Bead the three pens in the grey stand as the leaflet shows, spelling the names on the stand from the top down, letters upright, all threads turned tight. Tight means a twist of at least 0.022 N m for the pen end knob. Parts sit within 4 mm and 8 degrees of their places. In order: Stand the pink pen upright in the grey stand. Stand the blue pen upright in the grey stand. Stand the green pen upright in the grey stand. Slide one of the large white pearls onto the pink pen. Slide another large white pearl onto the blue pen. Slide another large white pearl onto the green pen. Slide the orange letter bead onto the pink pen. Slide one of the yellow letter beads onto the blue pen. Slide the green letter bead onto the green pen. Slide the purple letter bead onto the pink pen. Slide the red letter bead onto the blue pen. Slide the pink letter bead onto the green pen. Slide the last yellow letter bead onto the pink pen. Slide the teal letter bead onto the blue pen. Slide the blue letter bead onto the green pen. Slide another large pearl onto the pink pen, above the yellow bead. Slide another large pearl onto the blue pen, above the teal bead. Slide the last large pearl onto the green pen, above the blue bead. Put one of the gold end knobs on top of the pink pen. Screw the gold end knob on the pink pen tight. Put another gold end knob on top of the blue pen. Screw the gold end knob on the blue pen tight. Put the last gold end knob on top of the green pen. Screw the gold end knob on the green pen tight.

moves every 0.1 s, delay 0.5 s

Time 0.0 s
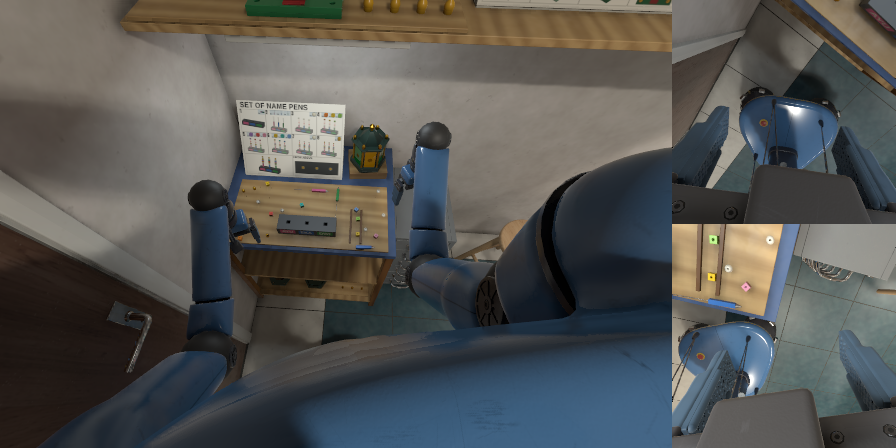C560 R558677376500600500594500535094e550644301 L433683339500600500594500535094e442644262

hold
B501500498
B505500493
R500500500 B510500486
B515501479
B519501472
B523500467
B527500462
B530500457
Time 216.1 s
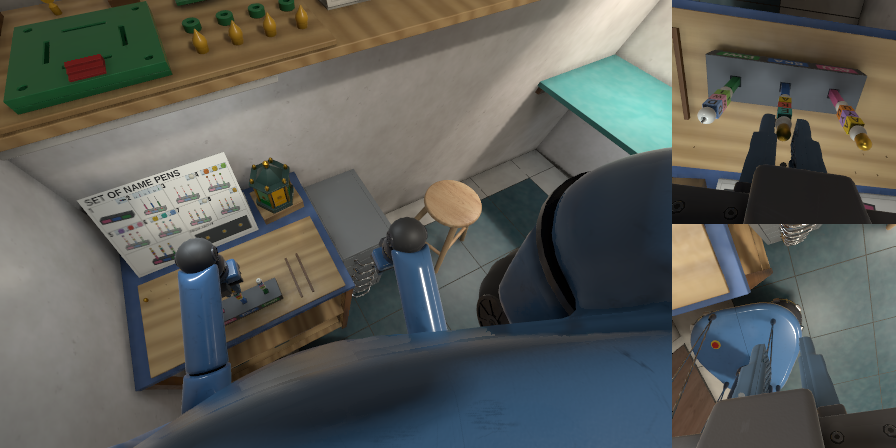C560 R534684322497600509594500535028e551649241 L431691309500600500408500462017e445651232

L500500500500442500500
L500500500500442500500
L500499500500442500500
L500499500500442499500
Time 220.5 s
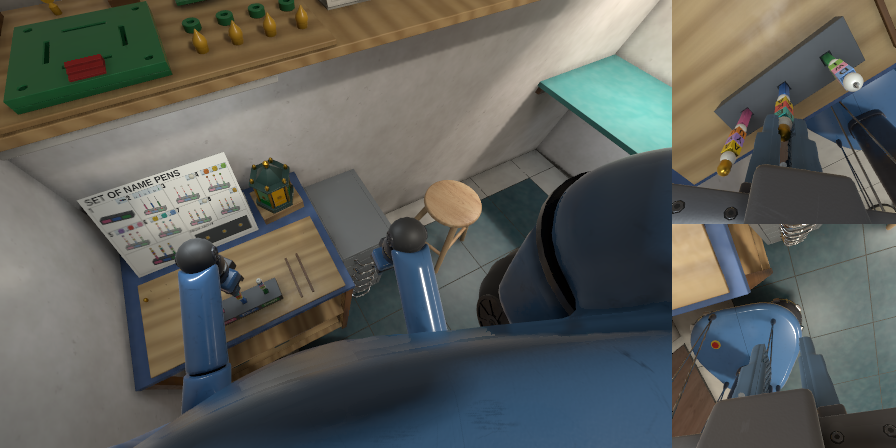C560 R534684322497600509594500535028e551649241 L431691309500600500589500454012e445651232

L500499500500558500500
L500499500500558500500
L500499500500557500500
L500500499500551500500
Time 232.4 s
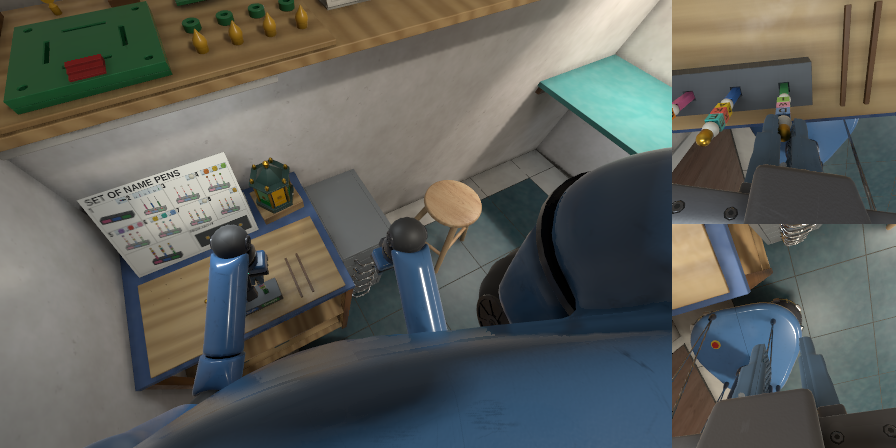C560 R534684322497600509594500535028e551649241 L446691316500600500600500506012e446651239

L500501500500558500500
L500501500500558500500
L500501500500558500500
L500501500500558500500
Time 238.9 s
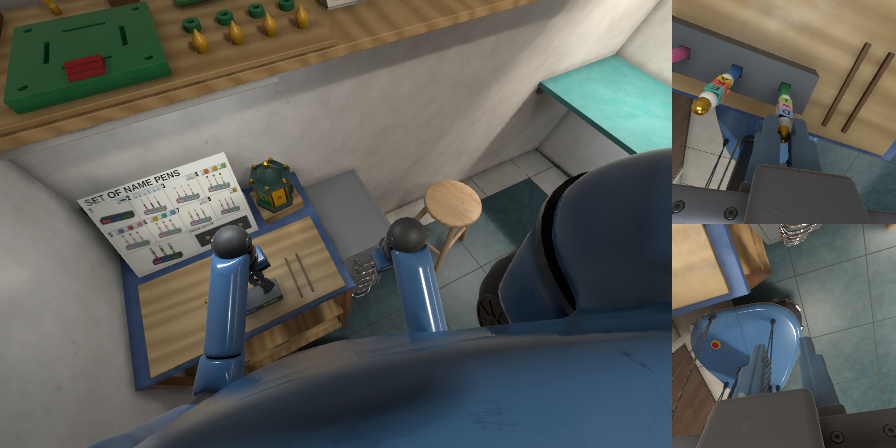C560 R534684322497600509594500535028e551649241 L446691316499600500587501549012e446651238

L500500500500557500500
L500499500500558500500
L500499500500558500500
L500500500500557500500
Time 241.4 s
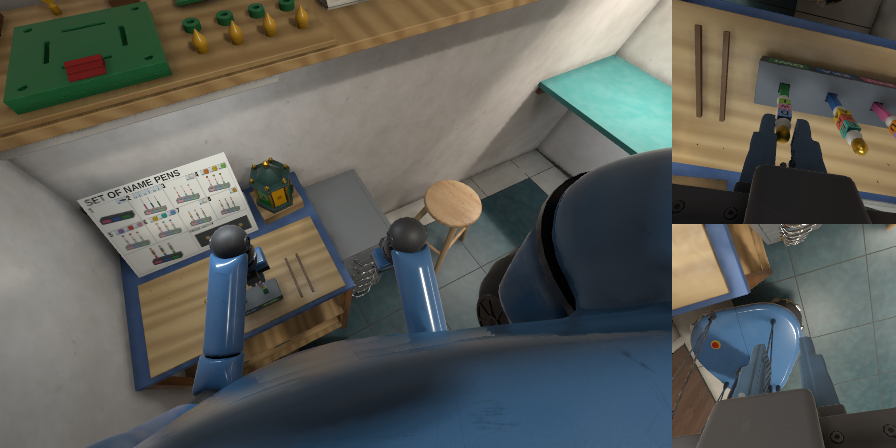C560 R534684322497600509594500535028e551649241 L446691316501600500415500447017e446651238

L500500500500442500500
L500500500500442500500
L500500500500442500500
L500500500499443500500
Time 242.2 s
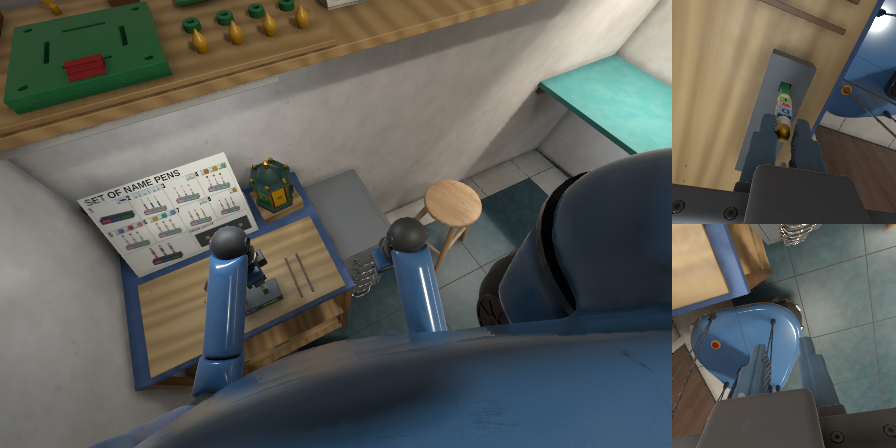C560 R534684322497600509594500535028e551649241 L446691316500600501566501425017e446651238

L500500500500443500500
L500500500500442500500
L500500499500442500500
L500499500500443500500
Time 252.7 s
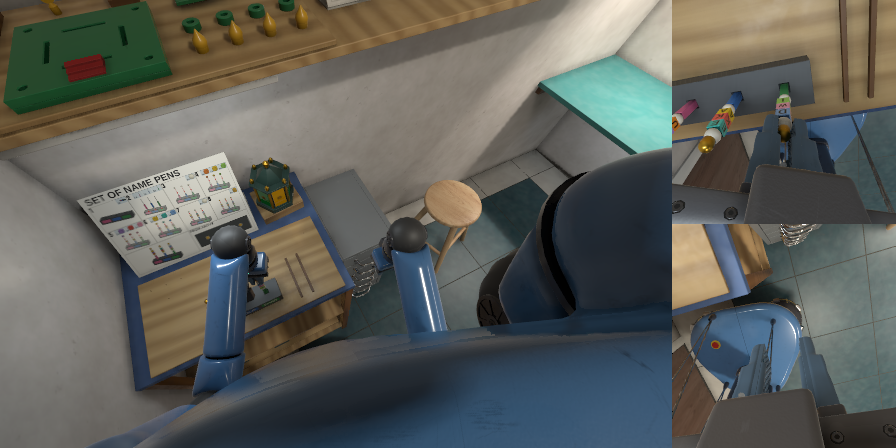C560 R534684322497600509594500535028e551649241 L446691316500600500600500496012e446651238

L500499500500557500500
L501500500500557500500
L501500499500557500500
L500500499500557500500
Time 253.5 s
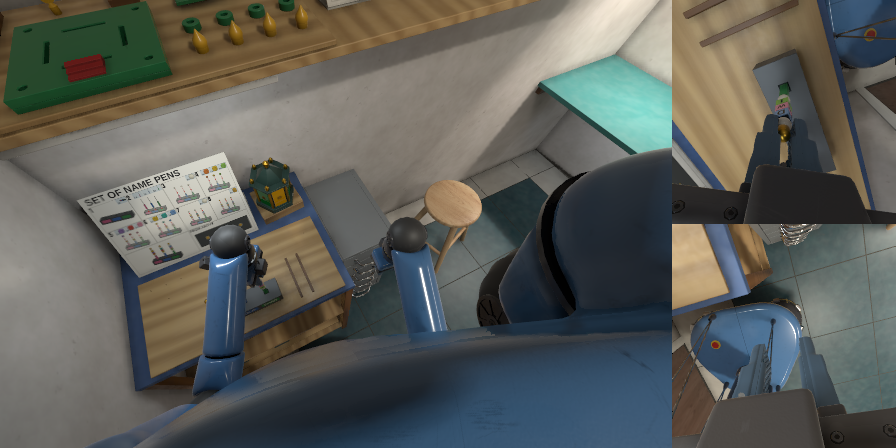C560 R534684322497600509594500535028e551649241 L446691316501600500479500402012e446651238

L500500500500524500500
hold
hold
hold
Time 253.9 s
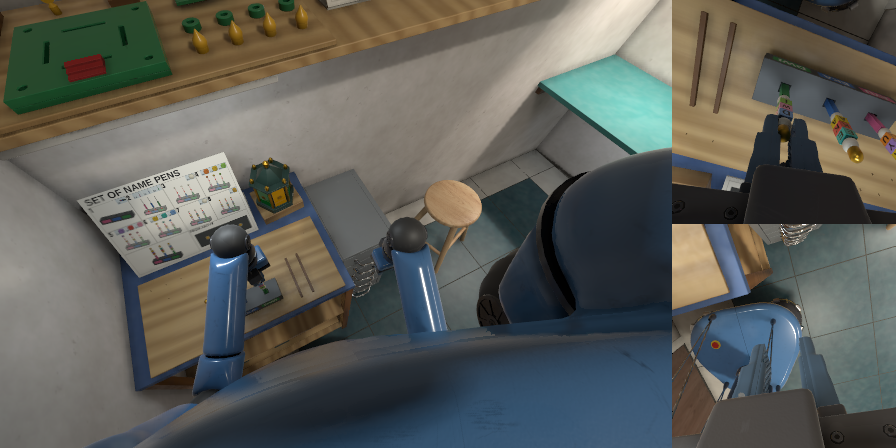C560 R534684322497600509594500535028e551649241 L446691316500600499413500452012e446651239

hold
L500500499500483500500
L500500500500464500500
L500500500500452500500
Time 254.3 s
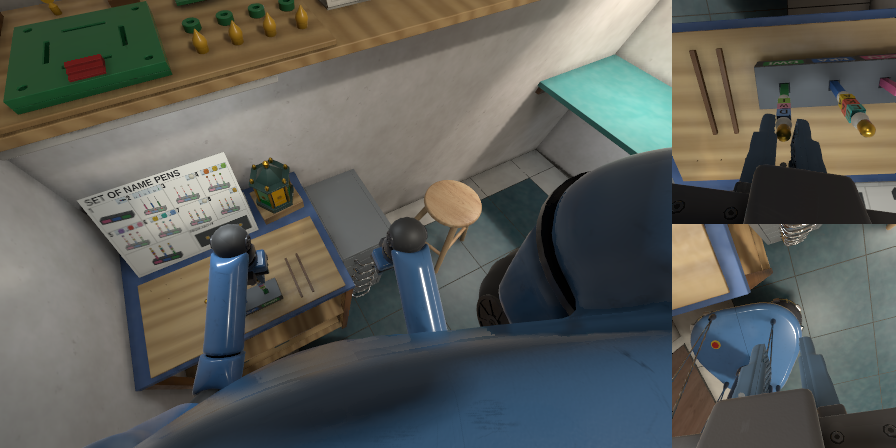C560 R534684322497600509594500535028e551649241 L446691316500600499402500480017e446651239

L500500500500446500500
L500500500500443500500
L500499500500442500500
L500499500500442500500
L500500500500441500500
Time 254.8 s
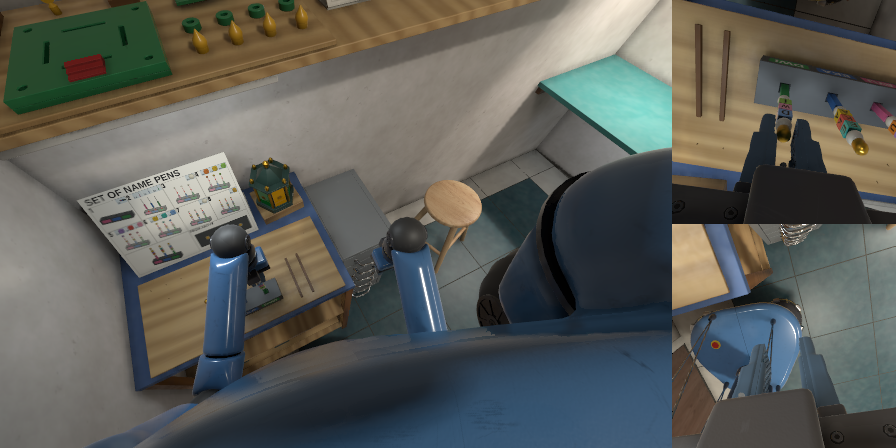C560 R534684322497600509594500535028e551649241 L446691316500600499415500447017e446651239

L500500500500442500500
L500500500500442500500
L500499500500442500500
L500499500500442500500
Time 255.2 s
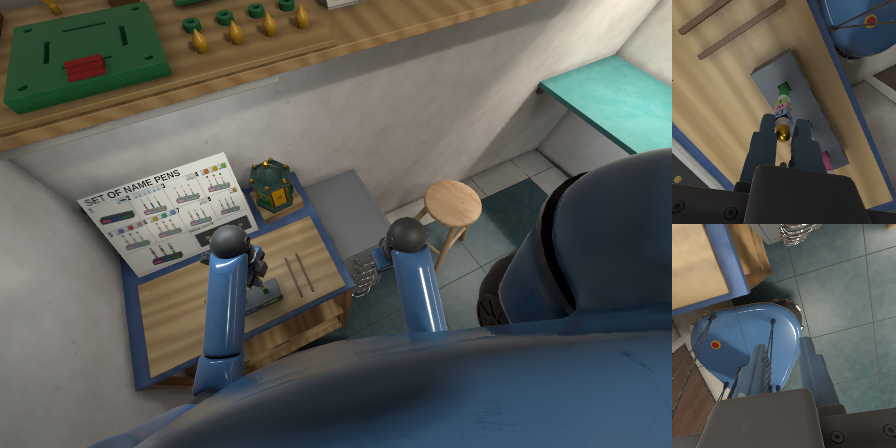C560 R534684322497600509594500535028e551649241 L446691316501600500486500401017e446651238

L500500500500442500500
L500500500500441500500
L500500500500442500500
L500500500500443500500
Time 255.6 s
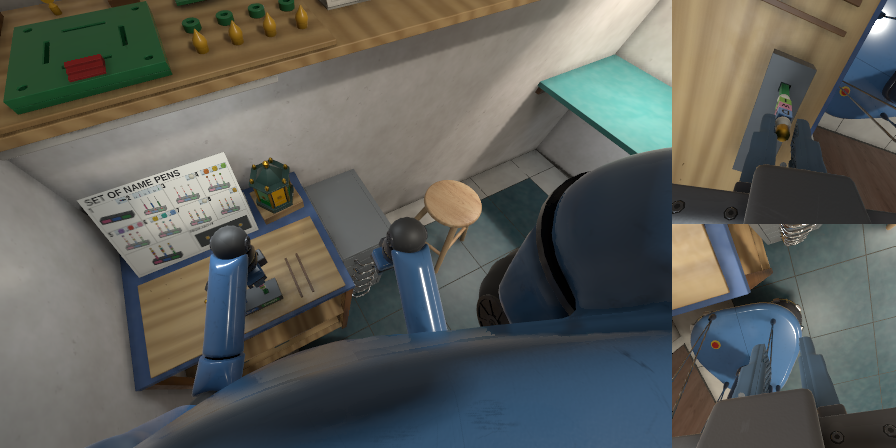C560 R534684322497600509594500535028e551649241 L446691316500600501568500427017e446651238

L500500500500449499500
L500499500500459499492
L500499500500476500500
hold
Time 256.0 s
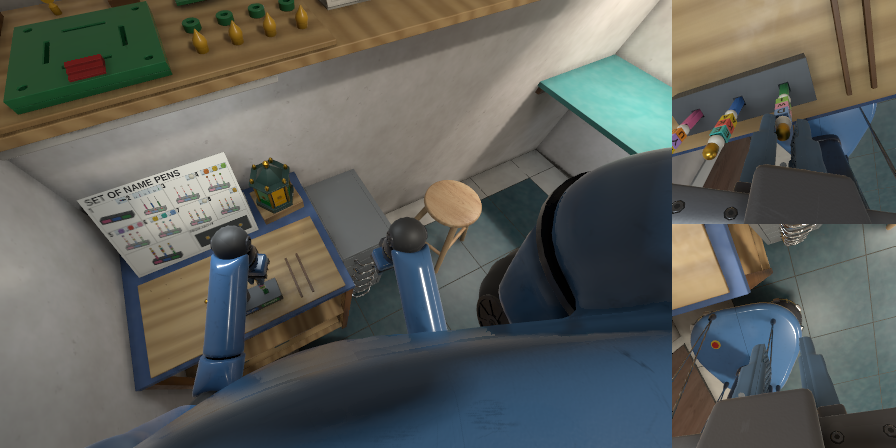C560 R534684322497600509594500535028e551649241 L446691316499600501600501506017e446651238

L500500500500499500500
hold
hold
L500500499500503500496
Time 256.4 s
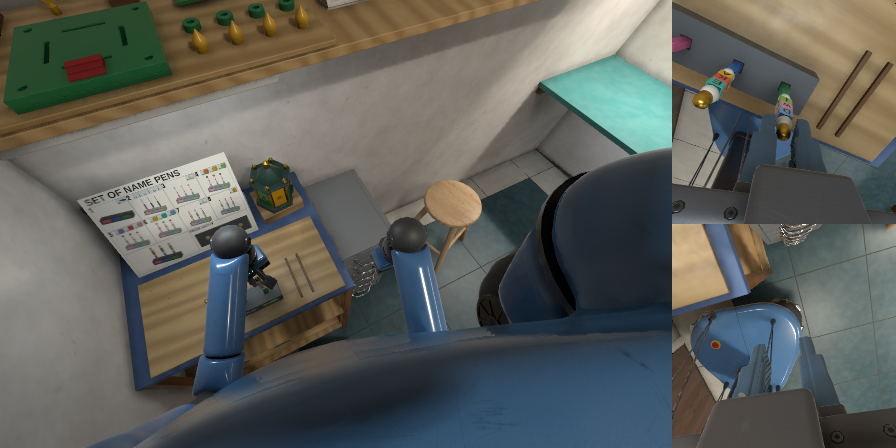C560 R534684322497600509594500535028e551649241 L446691316500600500573500569017e446651238

L500500499500517500500
L500500500500534500500
L500500500500547500500
L500500500500554500500
L500500500500557500500
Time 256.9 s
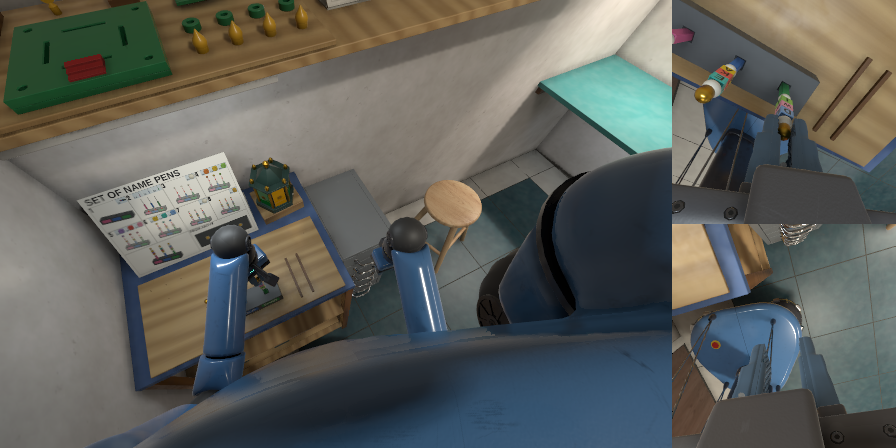C560 R534684322497600509594500535028e551649241 L446691316500600500571500571012e446651238

L500500500500558500500
L500500500500558500500
L500500500500558500500
L500500500500558500500
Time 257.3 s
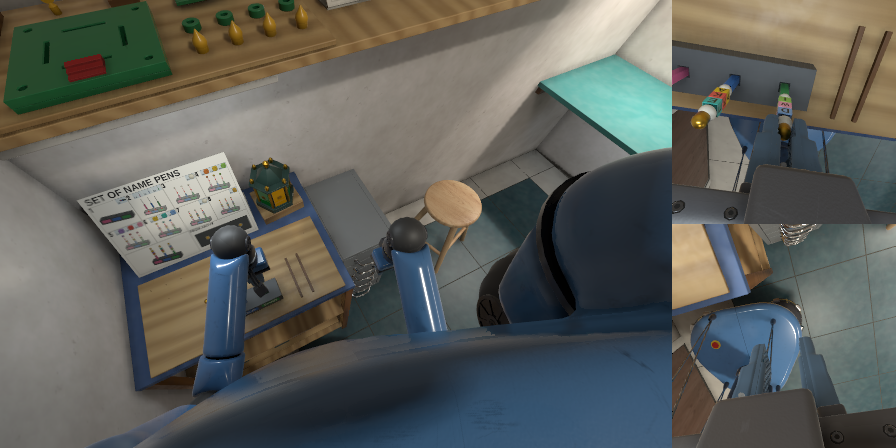C560 R534684322497600509594500535028e551649241 L446691316500600501595500532012e446651238

L500500500500558500500
L500500500501558500500
L500500500501558500500
L500500500500558500500
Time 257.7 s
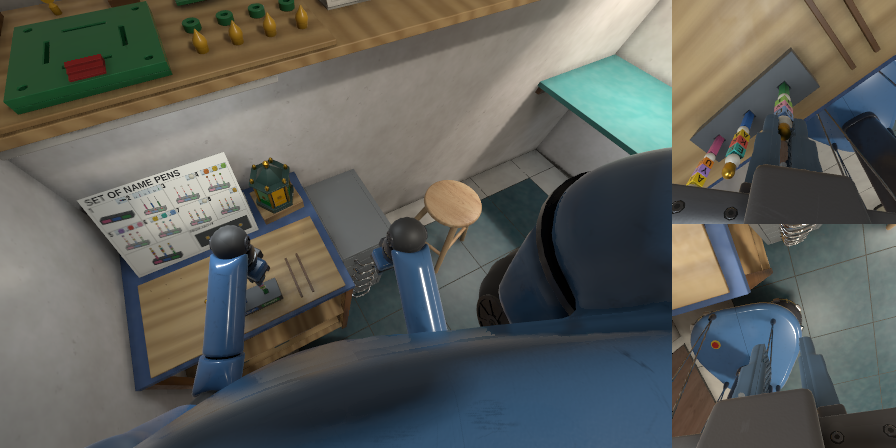C560 R534684322497600509594500535028e551649241 L446691316500600500585500448012e446651238

L500500500500558500500
L500500500500558500500
L500500500500557500500
L500500500501551500500
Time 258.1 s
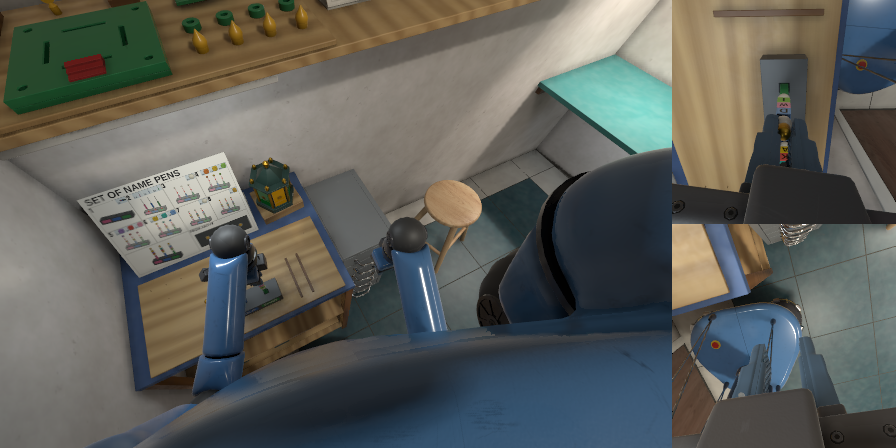C560 R534684322497600509594500535028e551649241 L446691316501600500514500401012e446651238

L500500499501542500500
L500500499500524500500
hold
L500500500500501500500
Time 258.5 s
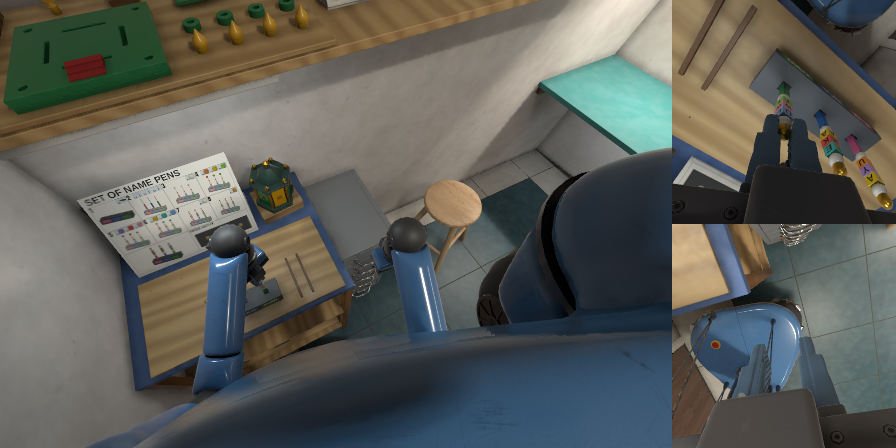C560 R534684322497600509594500535028e551649241 L446691316501600499432500426012e446651239

hold
L500500500500500500516
hold
hold
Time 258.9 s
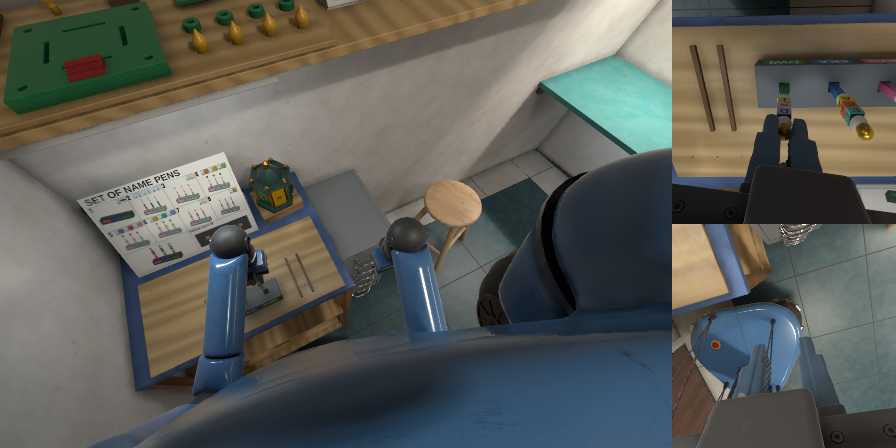C560 R534684322497600509594500535028e551649241 L446691316500600500403500477012e446651238

hold
hold
hold
hold
hold
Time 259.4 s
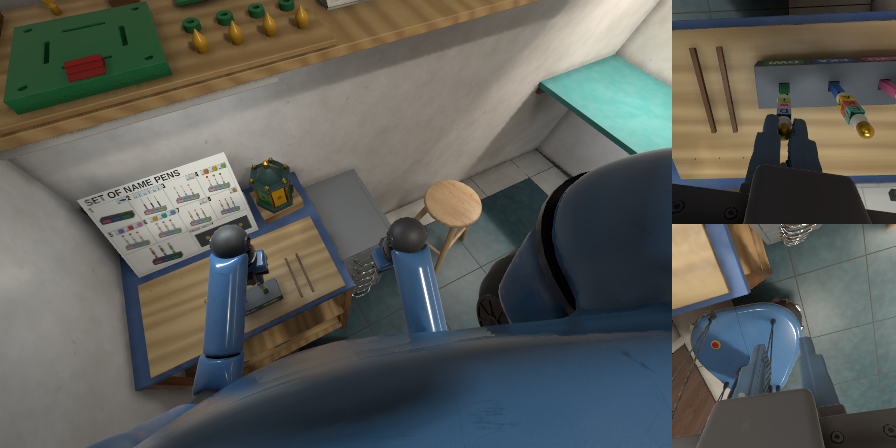C560 R534684322497600509594500535028e551649241 L446691316500600500402500478017e446651239

L503500490
L504499479500498500500
L501498472500487500500
L497498470499474500500
L492498475499466499500
L489497483499463499500
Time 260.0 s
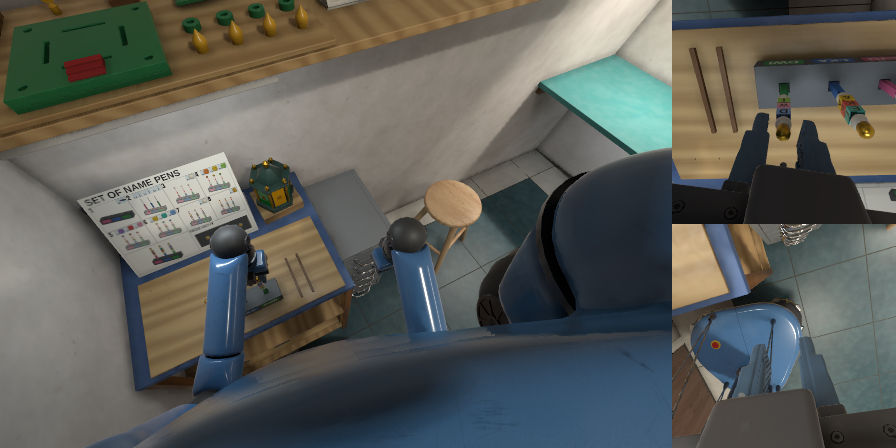C560 R534684322497600509594500535028e551649241 L446691316500600500402500478028e446651238

L488497487498462499500
L488498489498462499500
L488497489499462499500
L488497489499462499500
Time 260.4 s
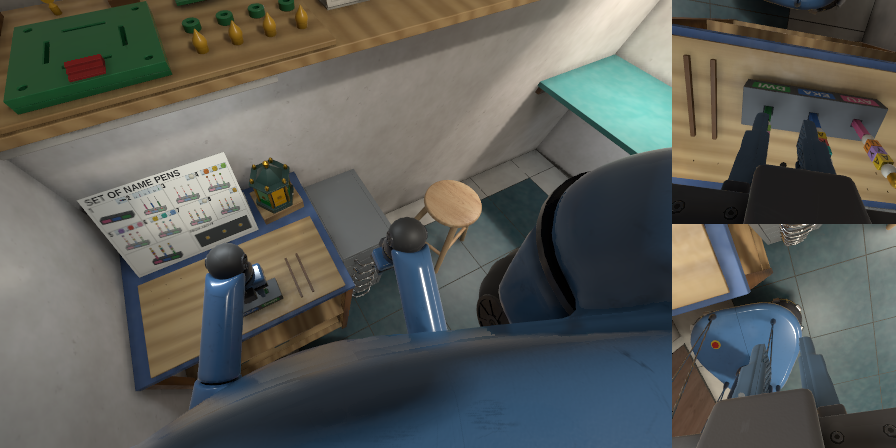C560 R534684322497600509594500535028e551649241 L446691304501600499412500453028e446652228

L488497488500461499500
L487497489500461499500
L487497489500462499500
L488497490500462499500
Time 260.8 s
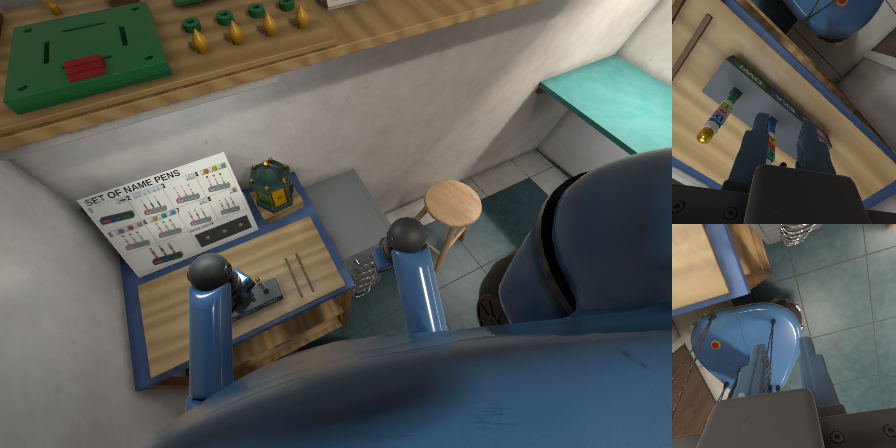C560 R534684322497600509594500535028e551649241 L441689298503600499452500412028e446651222

L488497490500462499500
L487497489500462499500
L487497489500462500500
L488497489500462500500
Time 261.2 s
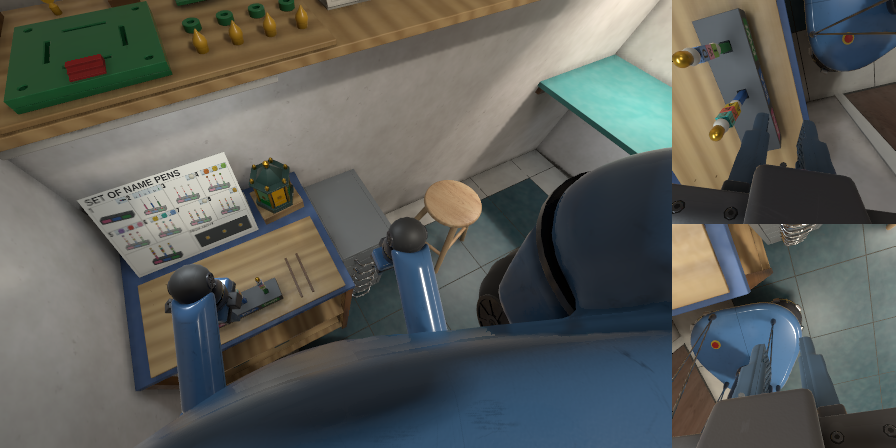C560 R534684322497600509594500535028e551649241 L435688293505600501510501400028e447651218

L487497489501462499500
L487498489501461499500
L487497490501461500500
L487497489501462500500
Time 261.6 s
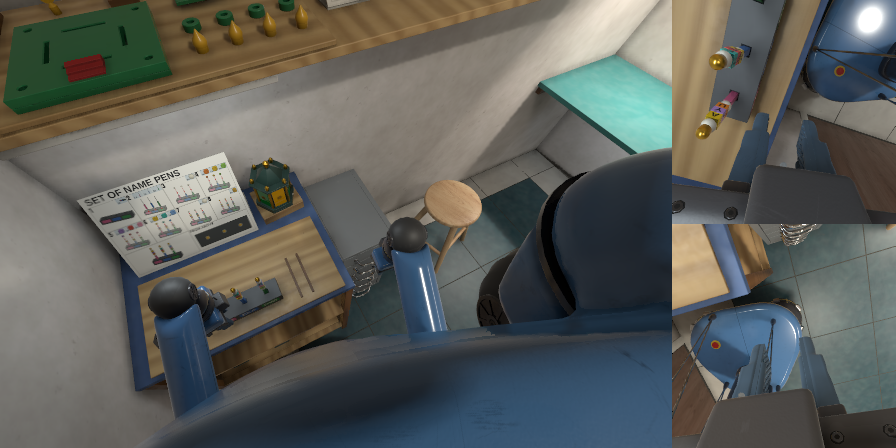C560 R534684322497600509594500535028e551649241 L430687288505600505563500422028e450651213

L487497489501464500500
L488497490501466500500
L490498492500473500500
L493499495500482501500
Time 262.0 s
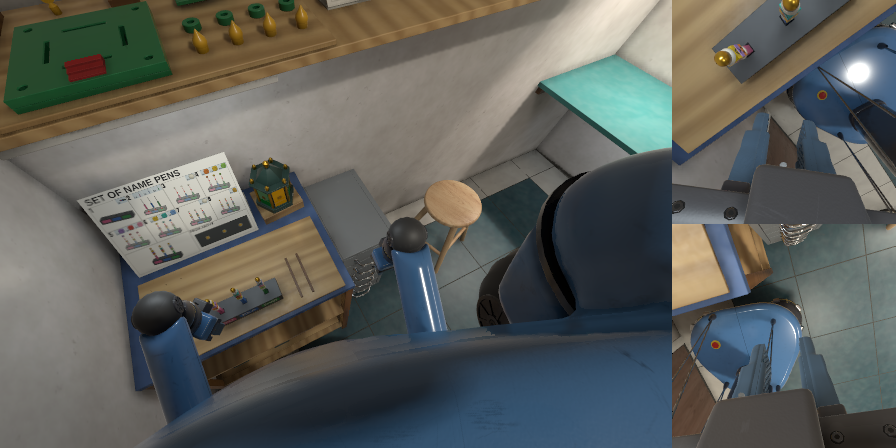C560 R534684322497600509594500535028e551649241 L424686284503600508596500471028e453650209

L497499498500491501500
hold
L500500500
hold
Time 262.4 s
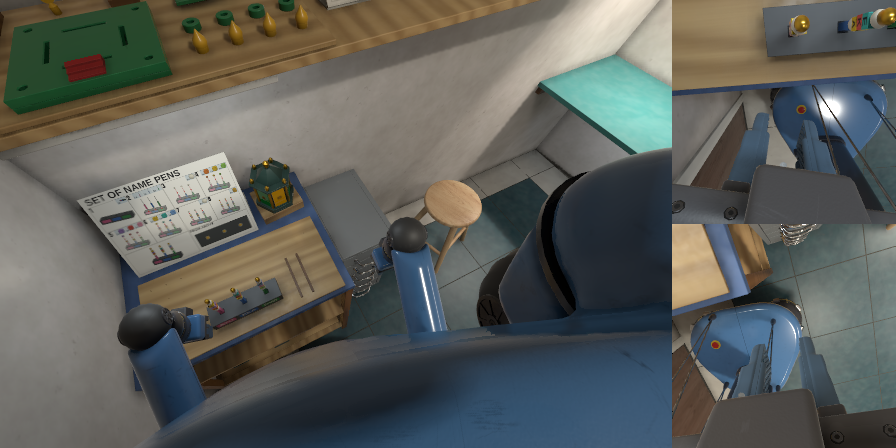C560 R534684322497600509594500535028e551649241 L418684279498599510597500524028e457649206

hold
hold
hold
hold
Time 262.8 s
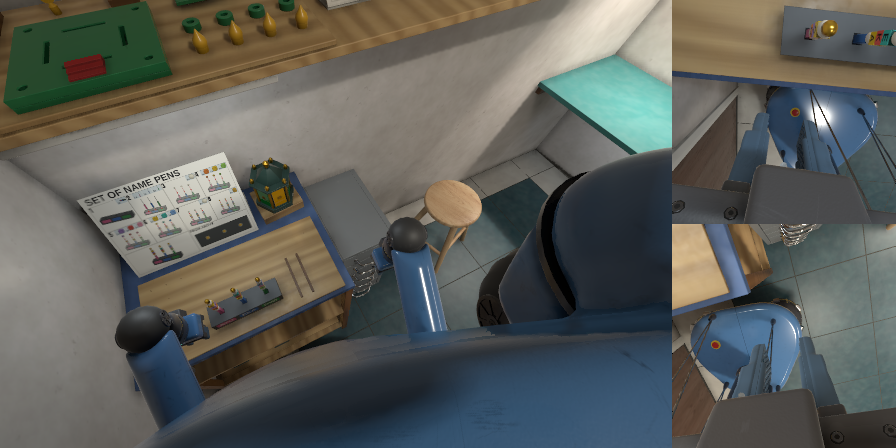C560 R534684322497600509594500535028e551649241 L417684278496599510594500535028e457648206

hold
hold
hold
hold
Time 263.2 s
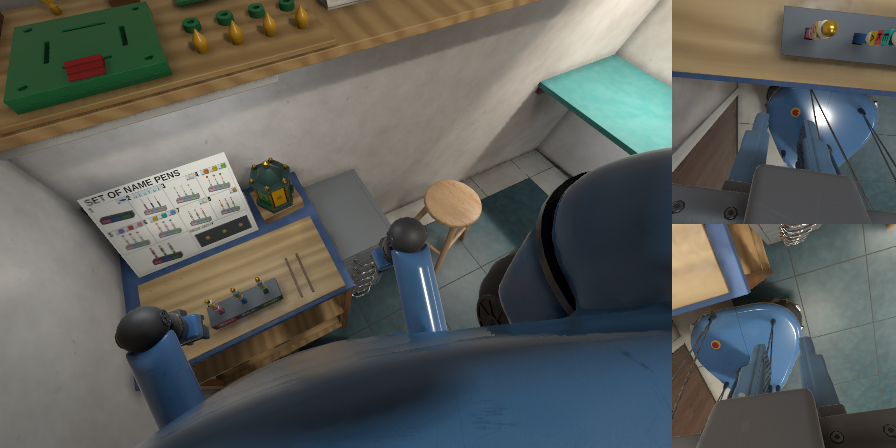C560 R534684322497600509594500535028e551649241 L417684278496599510594500535028e457648206

hold
hold
hold
hold
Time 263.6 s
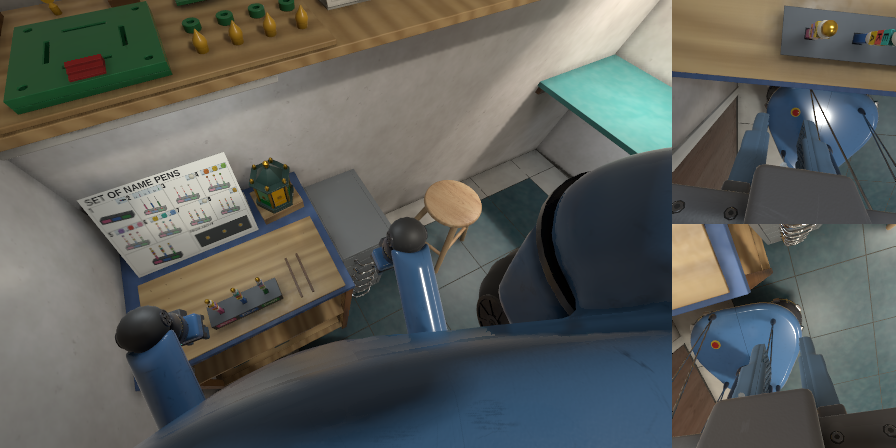C560 R534684322497600509594500535028e551649241 L417684278496599510594500535028e457648206

done
